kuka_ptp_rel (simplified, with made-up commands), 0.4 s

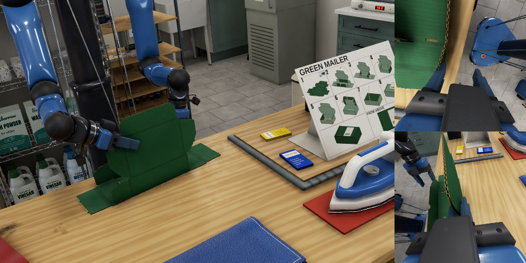R joints 4 26 73 58 -99 -87, 581 -59 1077, -3 84 -54, 100 5 2, 8. L joints -3 -7 109 12 -100 -81, 391 152 942, 2 -20 -98, -100 -5 -1, 66. Torso joints 830. Base. Camera 1638 -350 1624, -81 38 -44, 47 87 -11

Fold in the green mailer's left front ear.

R: PTP_REL {A1 -0.10, A2 -0.32, A3 0.74, A4 -0.01, A5 -0.10, A6 0.33}
R: GRIP(0.1)
L: PTP_REL {A1 -4.37, A2 5.87, A3 -6.11, A4 -0.14, A5 1.39, A6 4.20}
L: GRIP(48.9)
SET_base({forward 0.1, left -0.1, turn_left -0.05})
